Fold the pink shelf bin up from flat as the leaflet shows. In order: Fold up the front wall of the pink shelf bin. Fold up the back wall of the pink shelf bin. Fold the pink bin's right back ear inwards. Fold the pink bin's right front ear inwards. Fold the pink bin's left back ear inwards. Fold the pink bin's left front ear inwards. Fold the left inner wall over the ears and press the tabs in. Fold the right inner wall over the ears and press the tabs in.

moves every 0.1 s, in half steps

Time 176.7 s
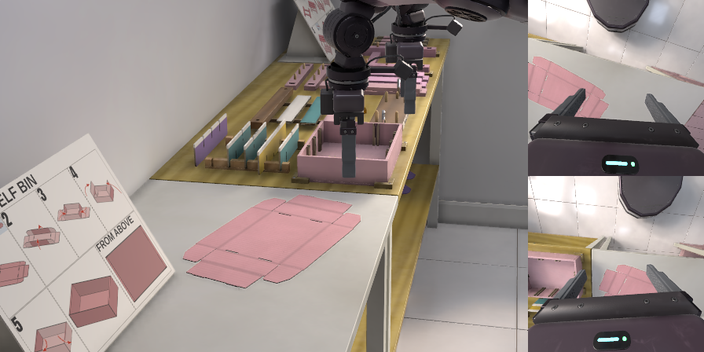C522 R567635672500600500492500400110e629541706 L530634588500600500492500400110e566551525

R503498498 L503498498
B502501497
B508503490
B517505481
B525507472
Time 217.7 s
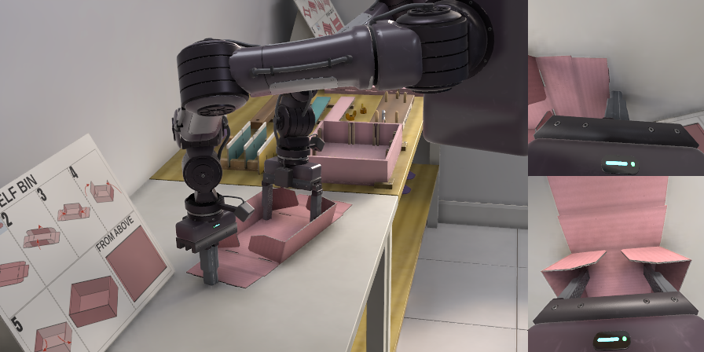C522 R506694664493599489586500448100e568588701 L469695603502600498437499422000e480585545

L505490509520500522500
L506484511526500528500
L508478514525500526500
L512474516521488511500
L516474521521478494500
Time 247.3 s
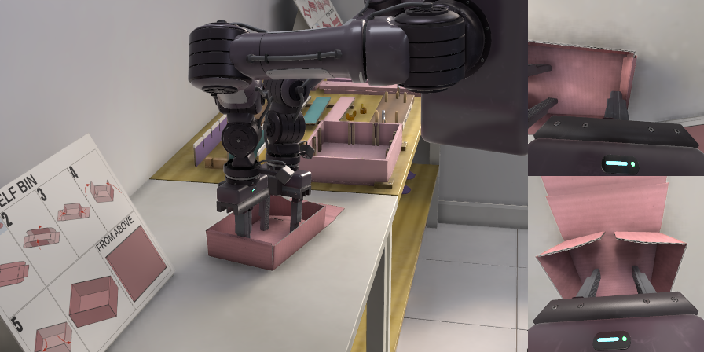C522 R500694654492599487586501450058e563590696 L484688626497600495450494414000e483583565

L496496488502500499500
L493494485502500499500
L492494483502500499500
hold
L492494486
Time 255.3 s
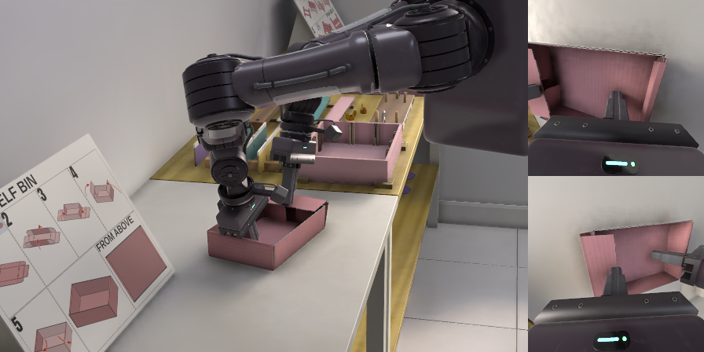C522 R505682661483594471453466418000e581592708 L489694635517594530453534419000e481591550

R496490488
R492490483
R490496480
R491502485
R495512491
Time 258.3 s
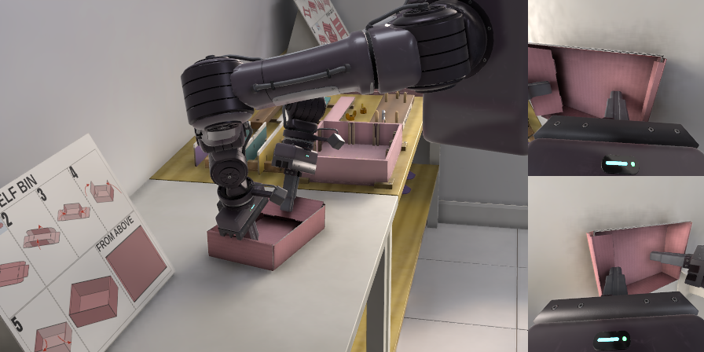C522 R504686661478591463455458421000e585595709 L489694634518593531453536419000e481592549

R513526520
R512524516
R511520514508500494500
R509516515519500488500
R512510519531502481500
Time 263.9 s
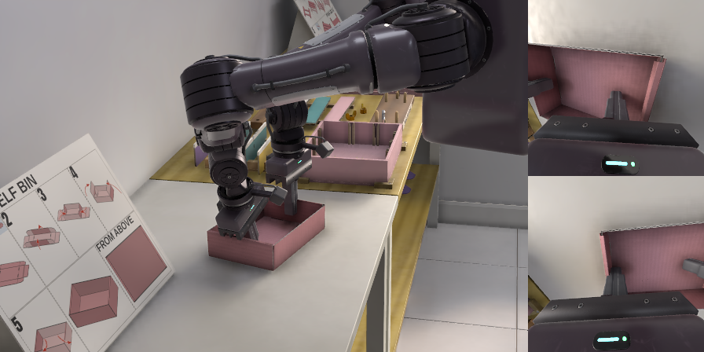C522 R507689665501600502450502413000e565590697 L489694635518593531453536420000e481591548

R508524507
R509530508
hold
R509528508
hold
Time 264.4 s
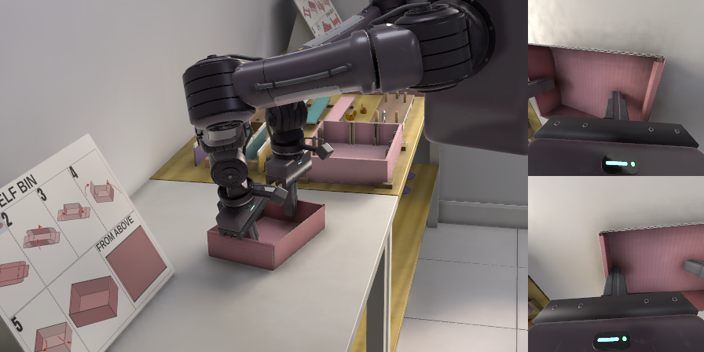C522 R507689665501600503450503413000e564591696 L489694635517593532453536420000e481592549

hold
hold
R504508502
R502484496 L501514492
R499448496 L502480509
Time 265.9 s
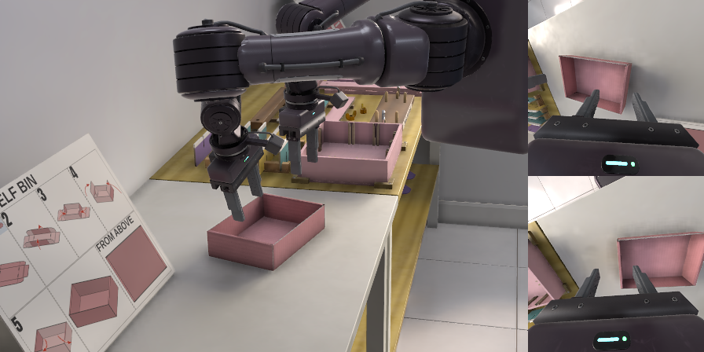C522 R515664666502600503450504413060e570567703 L487664618517594530453534419060e482575527

R507500502
hold
R503502500
hold
hold
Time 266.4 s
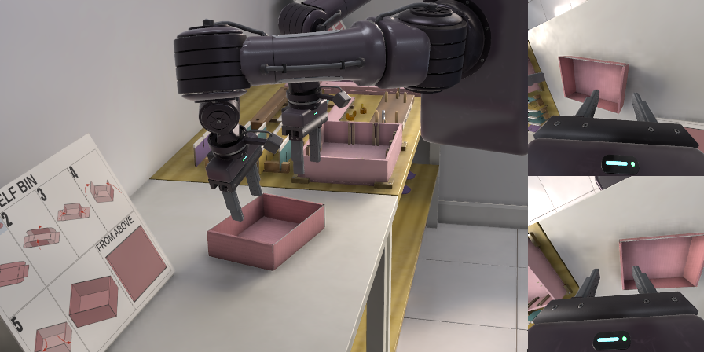C522 R516664666502600503450504413060e571568703 L487664617517594529453534419060e483575526

hold
hold
L502500499
hold
hold
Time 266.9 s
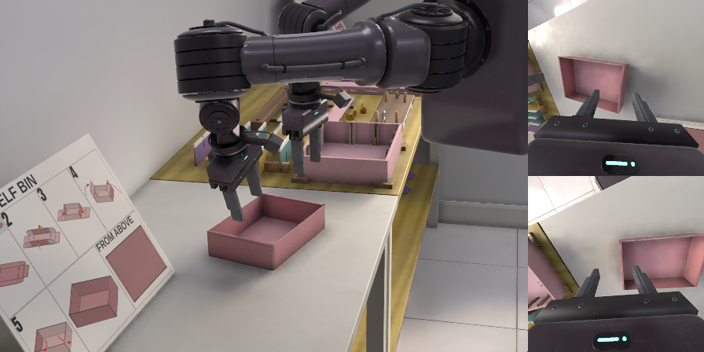C522 R516664666502600503450504413060e571568703 L487664617517594529453534419060e483575526

hold
hold
hold
hold
hold
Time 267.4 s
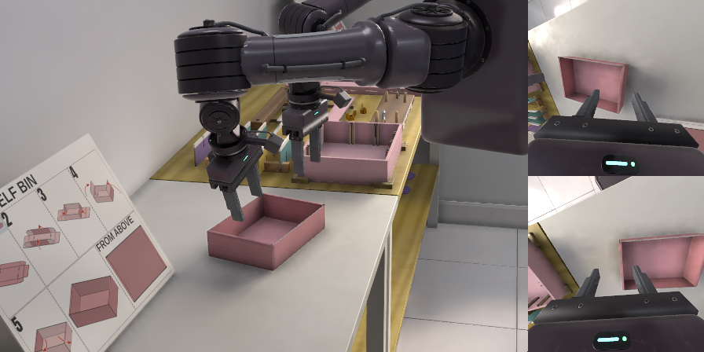C522 R516664666502600503450504413060e571568703 L487664616517594529453534419060e483575525

done
